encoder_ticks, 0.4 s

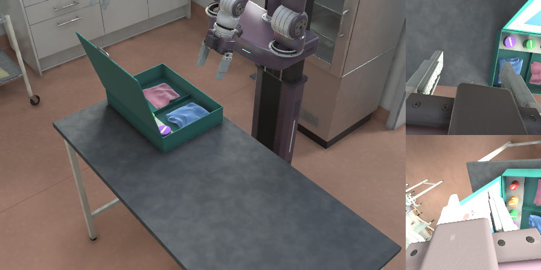R joints 46 16 25 84 39 38 16, 472 -486 417, 54 1 -84, -84 0 -54, 45. L joints 0 -4 16 120 2 26 -4, 426 182 425, 38 -2 -93, -5 -100 0, 92. Torso joints 876. Base. Camera 1283 1208 1317, -47 -58 -66, -78 63 0
2568,2228,2330,3004,2494,2485,2234,45,2045,1998,2234,3410,2075,2345,1998,92,876,0,0,2048

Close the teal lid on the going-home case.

2568,2236,2331,3007,2505,2474,2221,45,2045,2003,2244,3414,2077,2326,1996,92,921,0,0,2048
